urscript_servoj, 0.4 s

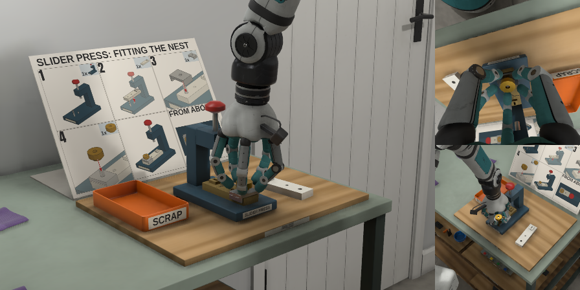R joints 9 44 109 -3 22 -3, 571 -83 71, 9 -3 -100, 99 -5 9, 39, tips 0 -28 146, 26 -8 147, 16 22 146, -16 22 147, -26 -8 146. Torso joints 748. Base. Camera 120 996 475, 41 -87 -28, -91 -42 -1
servoj([0.1521, 0.7618, 1.9054, -0.0523, 0.3762, -0.0555])
rq_move(192)
set_thumb([0.000, -0.028, 0.146])
set_index([0.026, -0.008, 0.147])
set_middle([0.016, 0.022, 0.146])
set_ring([-0.016, 0.022, 0.147])
set_little([-0.026, -0.008, 0.146])
set_torso([0.748])
set_base([0.000, 0.000, 0.0000])

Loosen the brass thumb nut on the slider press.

servoj([0.1524, 0.7618, 1.9080, -0.0485, 0.3699, 0.7911])
set_index([0.027, -0.008, 0.147])
set_ring([-0.017, 0.022, 0.146])
set_base([0.000, 0.000, 0.0001])
